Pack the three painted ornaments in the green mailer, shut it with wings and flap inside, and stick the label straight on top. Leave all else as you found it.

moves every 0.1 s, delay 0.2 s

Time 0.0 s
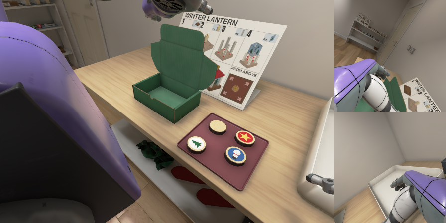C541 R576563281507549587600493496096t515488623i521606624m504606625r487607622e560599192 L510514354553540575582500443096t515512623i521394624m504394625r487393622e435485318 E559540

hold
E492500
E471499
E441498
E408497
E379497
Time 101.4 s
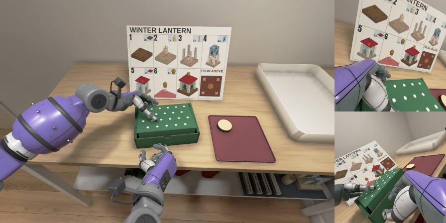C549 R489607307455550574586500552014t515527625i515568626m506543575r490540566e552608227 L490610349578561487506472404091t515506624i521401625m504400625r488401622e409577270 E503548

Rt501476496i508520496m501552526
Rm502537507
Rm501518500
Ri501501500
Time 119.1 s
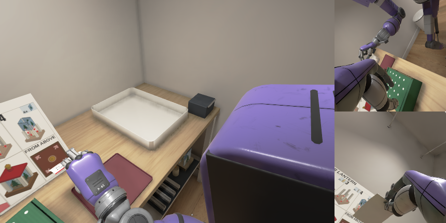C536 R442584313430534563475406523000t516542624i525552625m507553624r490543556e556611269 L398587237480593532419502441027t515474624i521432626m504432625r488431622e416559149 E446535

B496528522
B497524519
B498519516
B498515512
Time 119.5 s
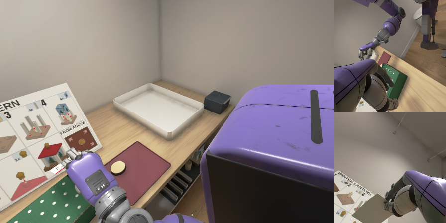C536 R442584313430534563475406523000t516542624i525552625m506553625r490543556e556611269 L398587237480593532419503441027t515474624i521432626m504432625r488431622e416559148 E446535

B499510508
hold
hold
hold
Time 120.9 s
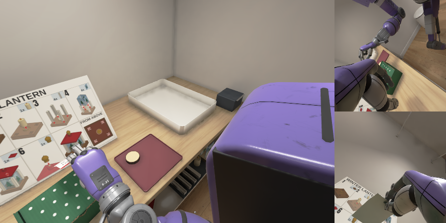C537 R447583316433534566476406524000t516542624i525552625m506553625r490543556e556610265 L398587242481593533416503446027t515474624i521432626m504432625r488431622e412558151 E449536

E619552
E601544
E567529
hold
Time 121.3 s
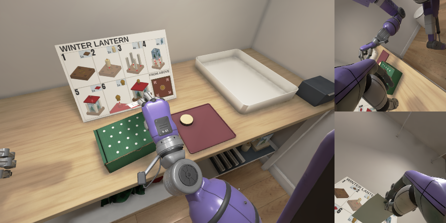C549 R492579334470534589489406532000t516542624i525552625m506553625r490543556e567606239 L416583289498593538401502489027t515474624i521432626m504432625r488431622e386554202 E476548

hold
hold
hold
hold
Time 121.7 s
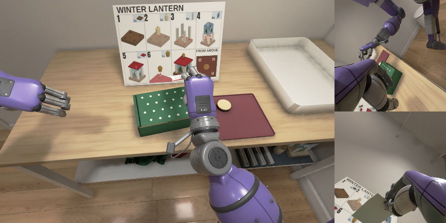C555 R516577334491534594497406534000t516542624i525552625m506553625r490543556e567604225 L431581309507593537401503512027t515474624i521432626m504432625r488431622e383552230 E489554

hold
R485504505e497502514 L518505514498500500500
R470507511e493504529 L535509528495499501500
R464509515e490504536 L542511534494499501500
R467509512e490502533 L542511533494499501500
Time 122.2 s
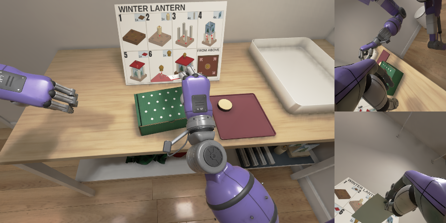C554 R512578336492534594497406534000t516542624i525552625m506553625r490543556e567605227 L437582313507593535401503512027t515474624i521432626m504432625r488431622e384554234 E489554

R479505506500500500500e494500521 L543511532495499501500
Re498500508 L543510532495499500500
R500500500 L542511532495499500500
L539511530495499501500
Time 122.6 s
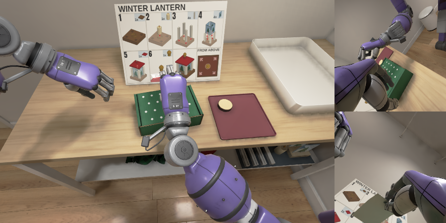C555 R501581340492534594497406534000t516542624i525552625m506553625r490543556e563606240 L455587327505596526401502511027t515474624i521432626m504432625r488431622e396560255 E489554

L525506519
hold
L500500500
hold
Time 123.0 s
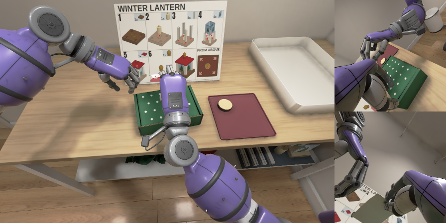C555 R501581340492534594497406534000t516542624i525552625m506553625r490543556e562605240 L468590337504598520400502510027t515474624i521432626m504432625r488431622e410561270 E489554

R500503500
R501516497
R502529493500499500500
R504529486
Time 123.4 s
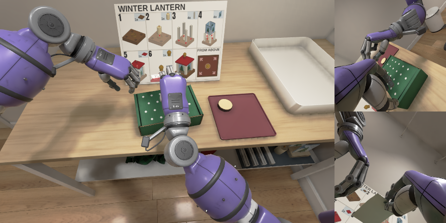C555 R501582339492534594497406534000t516542624i525552625m506553625r490543556e563605240 L468590337504598521400502509027t515474624i521432626m504432625r488431622e410561270 E489554

R505525479
R505522479
R504522483
R503520488
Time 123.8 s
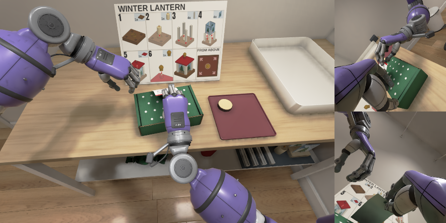C555 R503594332491534594497406534000t516542624i525552625m506553625r490543556e568605235 L468590337504598521400502509027t515474624i521432626m504432625r488431622e410561270 E489554

R503519491e507498498
R502517493e505498500
R501515495
R500509497
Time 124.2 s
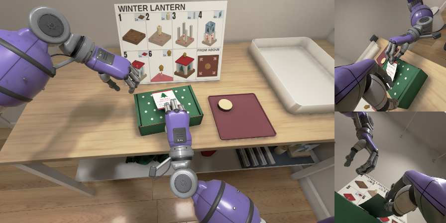C555 R504603327491534594497406534000t516542624i525552625m506553625r490543556e571604232 L468590337504598521400502509027t515474624i521432626m504432625r488431622e410561270 E489554

hold
hold
R500500501 L519507507496500500500
L538515514492500500500
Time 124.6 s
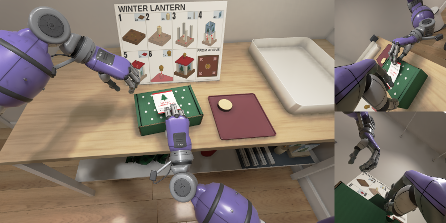C555 R504606326491534594497406534000t516542624i525552625m506553625r490543556e572604232 L468591337504598521400502509027t515474624i521432626m504432625r488431622e410561270 E489554

L547518517491500501500
L546518516491499501500
L544517515491499501500
Rt502511496i498494498m499495498 L540517514493499501500
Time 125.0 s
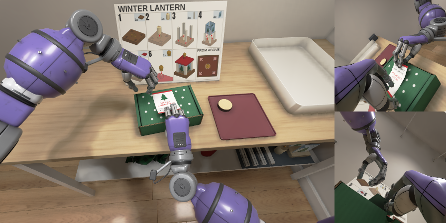C555 R504606326491534594497406534000t516542624i525552625m506553625r490543556e572604231 L483597342504599509400503509027t515474624i521432626m504432625r488431622e422562278 E489554

R500499500t501504499i499498499m500498499 L528516510496499501500
R500498500t500499500i500501500m500501500 L513516504
R500497500t500499500 L505515502500500500500
R500497500t500498500i500502500m500502500 L503514501
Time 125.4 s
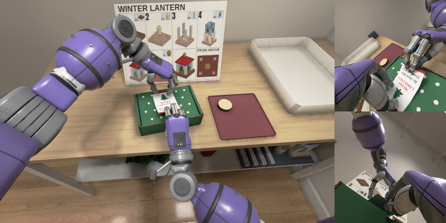C555 R504605326491534594497406534000t516541624i524552625m506553625r490543556e571604231 L498604347502600500400502508027t515474624i521432626m504432625r488431622e441559286 E489554

R500497500t500498500i500503500m500503500 L503509501
R500497500i500502500m500502500
R500498500t500493500i500508500m500507500r500499503 Lt499498500
Rt499491499m500507500r500498506
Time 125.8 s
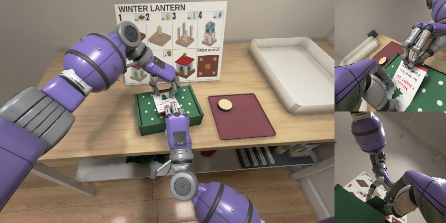C555 R504604327491534594497406534003t516538624i524555625m506556625r490543556e572604232 L499607348502600500400502508029t516476624i521432626m504432625r488431622e444560287 E489554

Rt499491499r500497507 Lt498498500
Rt499494499r500499505 Lm500499500
Rt499497500i499501500r500500504 Lt497497500
R500500500498500500500
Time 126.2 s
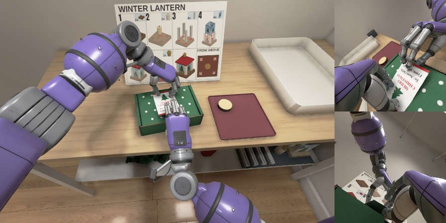C555 R504604327491534594497406534020t516528624i524562625m506563625r490540563e572604232 L499607348502600500400502508029t516476624i521432626m504432625r488431622e445560287 E489554

R500500501492498498500t499501500r500500502
R500499502486497496500t499502500 Lt497497500
R501498502483496495500t499502500e500499489
R501498501483495496500t499502500 Lt496497500
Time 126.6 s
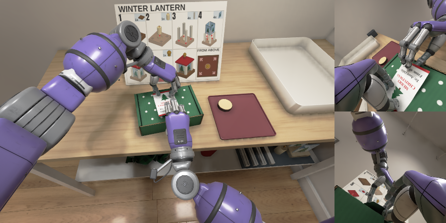C555 R504604327491542590494409541021t515526624i523563625m506563625r490541566e572604230 L499607348502600500400501508029t516475624i521432626m504431625r488431622e445560287 E489554

R501498500484494495500t499502500
R501498499484492494500t499502500
R500499499484491494500t501502500
R500500498486491495500
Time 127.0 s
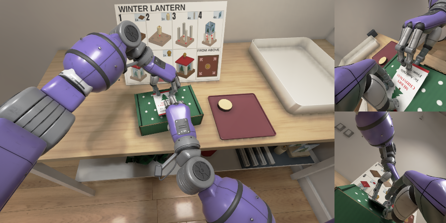C555 R504604327488563577484423561019t514529624i523563625m506563625r490540566e573603228 L499607348501600500400501508028t516475625i521432626m504431625r488431622e445560287 E489554

R501499494491490497500
R503497489497489499500 L500506500t496496499
R505496487501490501500 L500501500
R509496487503491502500t500497500i500504500m500504500 L500495498
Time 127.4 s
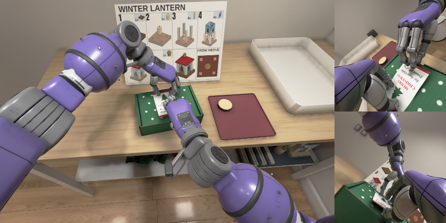C555 R504604324482575563470435569017t515530624i523563625m506563625r490540566e582600237 L499607348501600500400501508028t516475625i521432626m504431625r488431622e445560287 E489554

R517494491506496503500t500496500 L503494487e485505495
R526492497508501504500 L505498478t502502500
R533491503509506504500e507493466 L503507483
R538491508510509504500t500497500i500503500m500503500e496497461 L501512495t503503501
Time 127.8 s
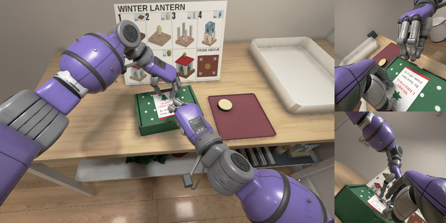C555 R510601319474570566466429562024t515528624i523566625m506566625r490540566e594594234 L500606343502600500400502508025t512472624i521432626m504431625r488431622e441561286 E489554

R540492512510511504500t500492500i500508500m500507500e488501462 L500509500
R539494515509511504500m500507500e480506468
R537495519509510504500e471511474 L499500500
R535495522509510504500 L500495498
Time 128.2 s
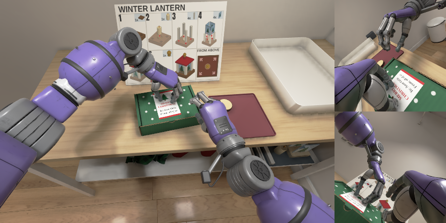C555 R526597323479558578478419554035t515522624i523572625m506572625r490540566e594591220 L501608341502600500400502508027t515474624i521432626m504431625r488431622e439564284 E489554

R534496522509510504500e454517487 L503494488
R533497521509510503500e469513499 L505498478
R533498522508510503500e499504513 L503507483
R531496521509509504500e518499521 L501512494
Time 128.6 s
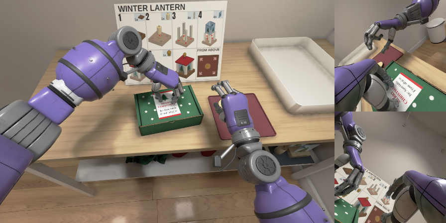C555 R542594333488547588490412546041t515519624i523575625m506575625r490540566e580597210 L501606337502600500400502508028t515475625i521432626m504431625r488431622e437564283 E489554

R520497514 L501509500
R507499505502502501500 L500506500
L500501500t499499499
R499500500 L500495498t499498499
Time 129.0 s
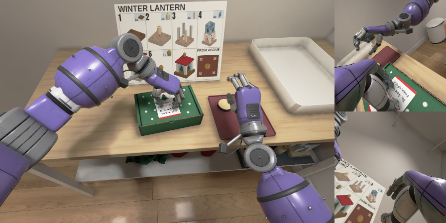C555 R552593340495538592498407538041t515519624i523575625m506575625r490540566e582598217 L502608335502600500400502508029t516476625i521432626m504431625r488431622e435567281 E489554

L503494488
L505498479
L504507484t500501501
R500500500 L501511495
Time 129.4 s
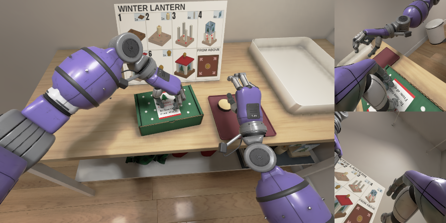C555 R552593340495538593498407538041t515519624i523575625m506575625r490540566e582598216 L503606331502600500400502508027t515474624i521432626m504431625r488431622e433567280 E489554

L500509500
L500504500
L500493500
L497479499t500503500i500497500m500498500r500498500
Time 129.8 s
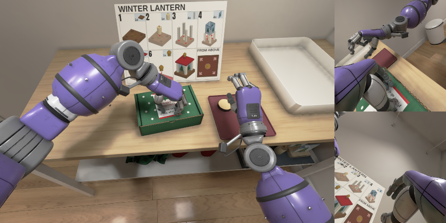C555 R552592340495538593498407537041t515519624i523575625m506575625r490540566e582598217 L504608329502600500400502508028t515475624i521432626m504431625r488431622e432569278 E489554

L486471495505499499500t500506500i500494500m500494500r500494500
L474474489510498500500
L467478487511497500500e459495481
L464480486511497500500
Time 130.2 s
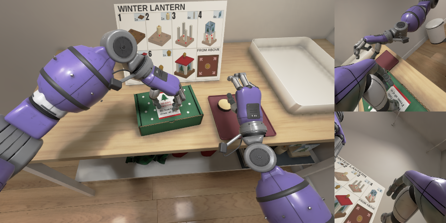C555 R552593340495538593498407538041t515519624i523575625m506575625r490540566e582598216 L499599327502600505400502507036t515479625i521428626m504427625r488427622e428567278 E489554

L461481485511497500500
L458483483511498500500
L456485483510498500500
L453486482511497501500
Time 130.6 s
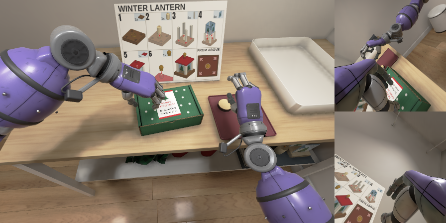C555 R552592340495538593498407537041t515519624i523575625m506575625r490540566e582598216 L483590321502597523400501502040t515481625i521426626m504425625r488425622e410565267 E489554

L454486482511497501500
L456487482510498500500
L472492489506499500500
hold
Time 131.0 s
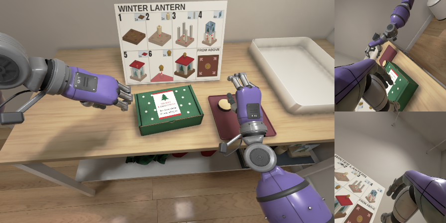C555 R552592340495538593498407537041t515519624i523575625m506575625r490540566e582598217 L463583314500592539400500499040t515481625i521426626m504425625r488425622e393561249 E489554

L500500501
hold
hold
hold
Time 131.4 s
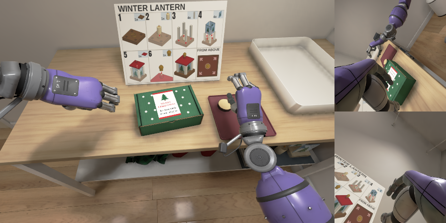C555 R552592340495538593498407538041t515519624i523575625m506575625r490540566e582598216 L459582312499591542400500498040t515481625i521426626m504425625r488425622e388559241 E489554

hold
hold
hold
hold
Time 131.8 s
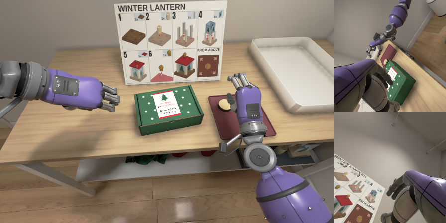C555 R552592340495538593498407538041t515519624i523575625m506575625r490540566e582598216 L459582312499591542400500498040t515481625i521426626m504425625r488425622e388559242 E489554

hold
hold
hold
hold
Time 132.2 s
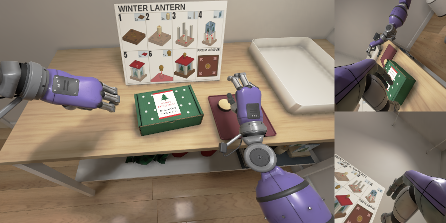C555 R552592340495538593498407538041t515519624i523575625m506575625r490540566e582598216 L459582312499591542400500498040t515481625i521426626m504425625r488425622e388559242 E489554

done
